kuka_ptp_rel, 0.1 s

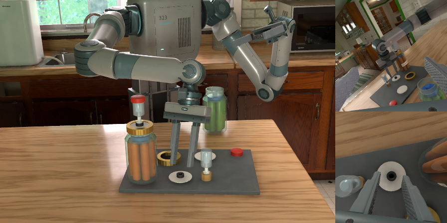R joints 81 36 -87 82 -117 90 99, 747 -316 977, 21 -27 -94, -79 -61 0, 42. L joints 24 23 10 139 -88 78 -31, 482 122 1244, 35 -93 -7, -90 -31 -31, 128. Torso joints 787. Base. Camera 1696 -822 1514, -85 42 -34, 45 89 -4

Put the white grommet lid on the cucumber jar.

R: PTP_REL {A1 -0.39, A2 -0.06, A3 -0.12, A4 -0.55, A5 -0.25, A6 -0.59, A7 -0.26}
